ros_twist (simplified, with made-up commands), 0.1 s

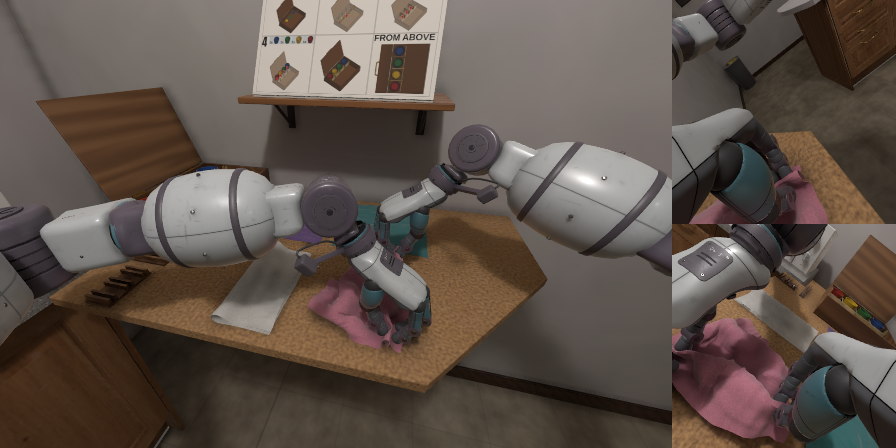R 739 -38 964, 1 0 -100, -3 100 0, 0, tips 22 52 151, 30 69 154, 6 66 153. L 566 -27 919, 2 -1 -100, 15 99 0, 8, tips 22 -46 151, 30 -73 153, 6 -76 153. Base. Head 10 32. Camera 248 15 1327, 84 14 -52, 17 -99 0

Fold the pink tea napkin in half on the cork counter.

right_twist: {linear: {x: 0.000, y: 0.000, z: 0.000}, angular: {x: 0.00, y: 0.00, z: 0.00}}
right_gripper: {position: 0.000}
right_thumb: {thumb_x: 0.000, thumb_y: 0.000, thumb_z: 0.000}
right_index: {index_x: 0.000, index_y: 0.000, index_z: 0.000}
right_middle: {middle_x: 0.000, middle_y: 0.000, middle_z: 0.000}
left_twist: {linear: {x: 0.000, y: 0.000, z: 0.000}, angular: {x: 0.00, y: 0.00, z: 0.00}}
left_gripper: {position: 0.005}
left_thumb: {thumb_x: -0.003, thumb_y: -0.015, thumb_z: 0.006}
left_index: {index_x: 0.000, index_y: 0.010, index_z: 0.005}
left_middle: {middle_x: 0.000, middle_y: 0.010, middle_z: 0.010}
cmd_vel: {linear: {x: 0.000, y: 0.000}, angular: {z: 0.00}}
head: {pan: 0.00, tilt: 0.00}
